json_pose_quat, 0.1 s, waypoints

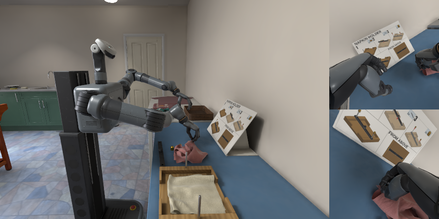R 582 116 48, 0 0 -100, 100 -9 0, 0, tips 17 45 120, 24 56 124, 6 55 123, -13 52 121. L 539 324 204, 6 -30 -95, -99 13 -11, 40, tips 17 -18 124, 26 -75 124, 6 -75 124, -15 -76 121. Base. Camera 460 -875 502, -6 97 -25, 100 6 0
{"right": {"position": [0.582, 0.116, 0.048], "rotation": [0.000, -0.740, -0.673, -0.002], "gripper": 0.000, "thumb": [0.017, 0.045, 0.120], "index": [0.024, 0.056, 0.124], "middle": [0.006, 0.055, 0.123], "ring": [-0.013, 0.052, 0.121]}, "left": {"position": [0.539, 0.324, 0.204], "rotation": [0.076, 0.645, -0.748, 0.138], "gripper": 0.040, "thumb": [0.017, -0.018, 0.124], "index": [0.026, -0.075, 0.124], "middle": [0.006, -0.075, 0.124], "ring": [-0.015, -0.076, 0.121]}, "base": [0.000, 0.000, 0.000]}

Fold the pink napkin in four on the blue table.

{"right": {"position": [0.581, 0.116, 0.082], "rotation": [-0.003, -0.737, -0.676, -0.002], "thumb": [0.021, 0.065, 0.110], "index": [0.023, 0.039, 0.117], "middle": [0.006, 0.048, 0.120], "ring": [-0.013, 0.051, 0.121]}, "left": {"position": [0.538, 0.323, 0.205], "rotation": [0.074, 0.645, -0.748, 0.138], "thumb": [0.017, -0.018, 0.123], "middle": [0.006, -0.076, 0.125]}, "base": [0.000, 0.000, -0.001]}
